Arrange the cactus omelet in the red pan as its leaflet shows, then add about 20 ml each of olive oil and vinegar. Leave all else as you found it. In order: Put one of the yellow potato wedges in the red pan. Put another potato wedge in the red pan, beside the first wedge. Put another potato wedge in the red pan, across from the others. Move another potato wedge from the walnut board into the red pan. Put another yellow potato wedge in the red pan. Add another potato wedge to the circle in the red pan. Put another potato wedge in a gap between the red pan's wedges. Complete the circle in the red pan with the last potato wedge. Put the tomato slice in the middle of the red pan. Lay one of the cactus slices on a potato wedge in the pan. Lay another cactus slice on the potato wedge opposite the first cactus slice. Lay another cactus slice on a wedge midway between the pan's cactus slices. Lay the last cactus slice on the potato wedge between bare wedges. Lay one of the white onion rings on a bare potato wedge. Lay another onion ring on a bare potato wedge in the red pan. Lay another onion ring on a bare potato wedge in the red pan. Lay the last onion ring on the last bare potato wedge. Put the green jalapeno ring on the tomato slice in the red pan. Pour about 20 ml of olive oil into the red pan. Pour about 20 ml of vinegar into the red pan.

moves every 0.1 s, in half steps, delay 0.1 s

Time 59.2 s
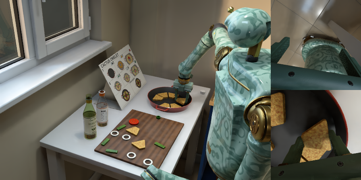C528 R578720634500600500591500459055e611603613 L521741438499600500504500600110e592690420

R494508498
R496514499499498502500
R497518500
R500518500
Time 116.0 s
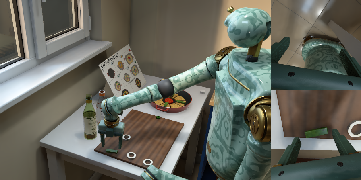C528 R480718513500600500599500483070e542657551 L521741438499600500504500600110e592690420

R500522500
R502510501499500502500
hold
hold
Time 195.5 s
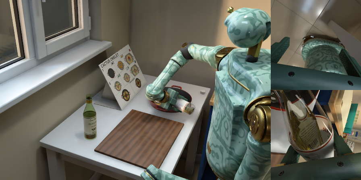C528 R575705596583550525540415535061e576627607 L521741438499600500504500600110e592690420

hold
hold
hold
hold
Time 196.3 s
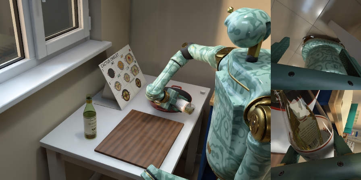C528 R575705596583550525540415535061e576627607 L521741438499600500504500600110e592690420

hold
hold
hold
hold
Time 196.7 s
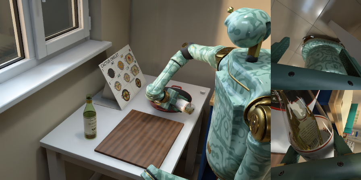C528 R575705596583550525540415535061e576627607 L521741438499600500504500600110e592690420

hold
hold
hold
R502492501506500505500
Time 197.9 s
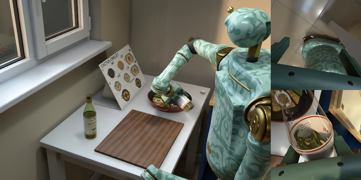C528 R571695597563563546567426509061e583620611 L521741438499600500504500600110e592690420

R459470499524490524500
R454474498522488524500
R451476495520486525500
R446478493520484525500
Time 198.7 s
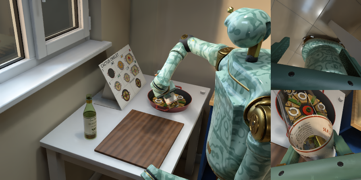C528 R546686595523561576589456508061e570617606 L521741438499600500504500600110e592690420

R428490488515480526500
R423492489513478525500
R420494489512478526500e476518485
R418496487509476526500
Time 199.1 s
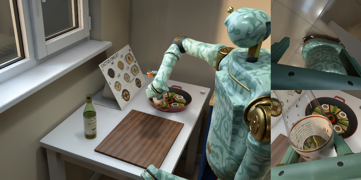C528 R531685593502556583594471518061e562619602 L521741438499600500504500600110e592690420

R415500485509474526500
R411502484507474525500
R405504481506472524500
R402508481504470522500
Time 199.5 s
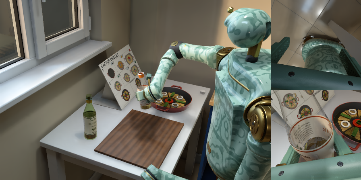C528 R511687589476549584593487535061e558625598 L521741438499600500504500600110e592690420

R401512480503470521500
R398516478501468520500e474512475
R395518475501466514500e468502473
R395524475499466507500e467500468
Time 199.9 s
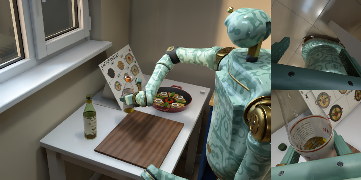C528 R488691584451542576584499555061e552629592 L521741438499600500504500600110e592690420

R399530476499466502500e468500467
R399536476500464500500e466504463
R406542477500466500500e469510460
R425542480498472499500
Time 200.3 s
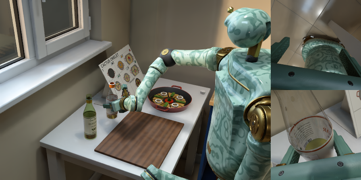C528 R464701579432541560566500575061e544631583 L521741438499600500504500600110e592690420

R451540487498480499500
R474534493
R489524498
R497514500
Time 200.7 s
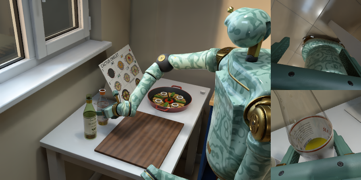C528 R458708577429542556562500579061e542635577 L521741438499600500504500600110e592690420

R500508500
hold
hold
hold
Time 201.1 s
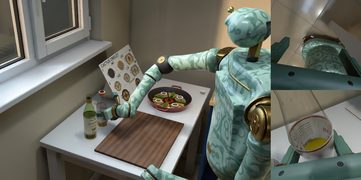C528 R458708577428542556562500579061e542636576 L521741438499600500504500600110e592690420

hold
hold
hold
hold
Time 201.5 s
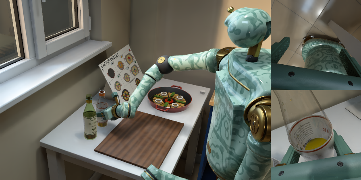C528 R458708577428542556562500579061e542636576 L521741438499600500504500600110e592690420

R503502500500498500517
hold
hold
hold
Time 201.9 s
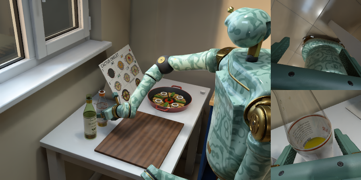C528 R458709577428542555561500579078e542636577 L521741438499600500504500600110e592690420

R500498500500502500518
R508494494
R519488484
R531478477
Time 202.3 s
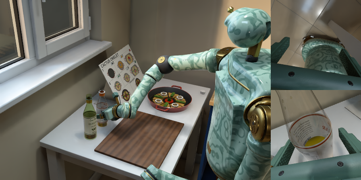C528 R460708576428542556562500579096e542635578 L521741438499600500504500600110e592690420

R542470467500500500514
R552460461
R562450453e510480525
R564442450
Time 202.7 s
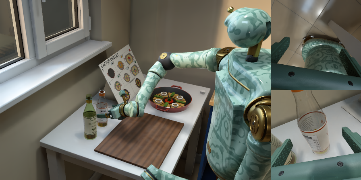C528 R471699567428542555561500579110e545631583 L521741438499600500504500600110e592690420

R560440452
R555440458
R546446466
R532458475
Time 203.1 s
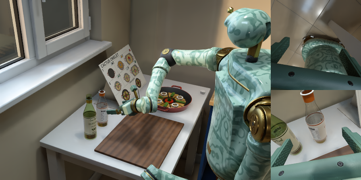C528 R483687558428543555561500579110e547629587 L521741438499600500504500600110e592690420

R524468481
R515480489
hold
hold
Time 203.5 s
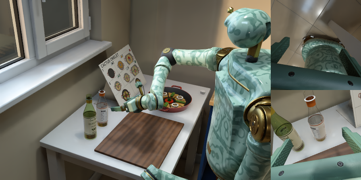C528 R487682555428542556561500579110e548629588 L521741438499600500504500600110e592690420

hold
hold
hold
hold
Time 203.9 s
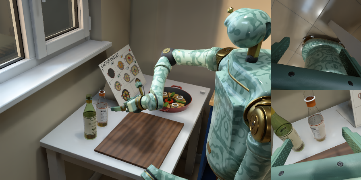C528 R487682555428542556561500579110e548629587 L521741438499600500504500600110e592690420

hold
hold
hold
hold
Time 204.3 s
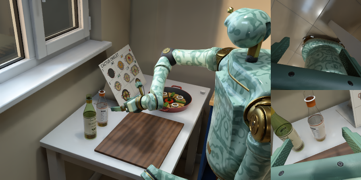C528 R487682555428542556561500579110e548629587 L521741438499600500504500600110e592690420

hold
hold
hold
hold
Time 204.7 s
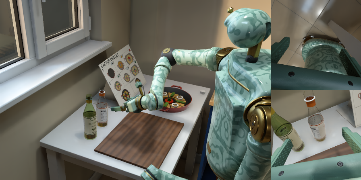C528 R487682555428542556561500579110e548629587 L521741438499600500504500600110e592690420

hold
hold
hold
hold
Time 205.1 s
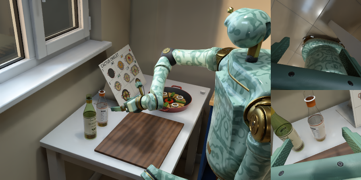C528 R487682555428542556561500579110e548629587 L521741438499600500504500600110e592690420

hold
hold
hold
hold
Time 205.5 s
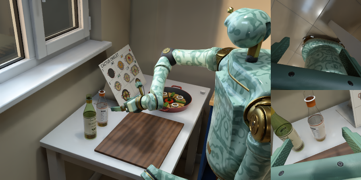C528 R487682555428542556561500579110e548629587 L521741438499600500504500600110e592690420

done
